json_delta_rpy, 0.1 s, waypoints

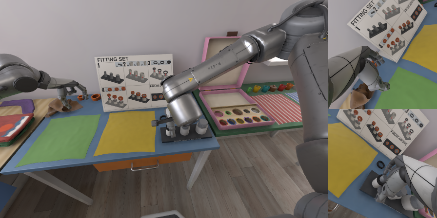R 481 -87 815, 0 0 -100, 100 0 0, 27, tips 15 20 122, 17 81 123, 7 47 79, -11 43 71. L 651 342 883, 0 0 -100, -87 50 0, 67, tips 12 -10 134, 26 -93 136, 7 -93 135, -11 -44 71. Base. Head -8 42. Camera 137 -10 1250, 73 -10 -67, -14 -99 0

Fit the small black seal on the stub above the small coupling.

{"right": {"position": {"x": 0.1, "y": 0.1, "z": 19.8}, "rotation": {"roll": -0.1, "pitch": -0.8, "yaw": 0.0}, "grip": 0.28, "thumb": {"thumb_x": 0.0, "thumb_y": -2.0, "thumb_z": 1.0}, "index": {"index_x": 0.0, "index_y": 2.0, "index_z": 1.0}, "middle": {"middle_x": 0.0, "middle_y": 0.6, "middle_z": 2.4}, "ring": {"ring_x": 0.0, "ring_y": 0.2, "ring_z": -0.6}}, "left": {"position": {"x": 0.2, "y": -0.3, "z": 0.2}, "rotation": {"roll": 0.0, "pitch": 0.1, "yaw": -0.2}, "thumb": {"thumb_x": -0.5, "thumb_y": 0.2, "thumb_z": -0.1}, "index": {"index_x": 0.0, "index_y": -0.2, "index_z": 0.0}, "middle": {"middle_x": 0.0, "middle_y": -0.2, "middle_z": 0.0}, "ring": {"ring_x": -0.1, "ring_y": -0.7, "ring_z": -0.7}}, "base": {"forward": 0.4, "left": 0.0, "turn_left": 0.0}, "head": {"pan": 0.1, "tilt": -0.1}}
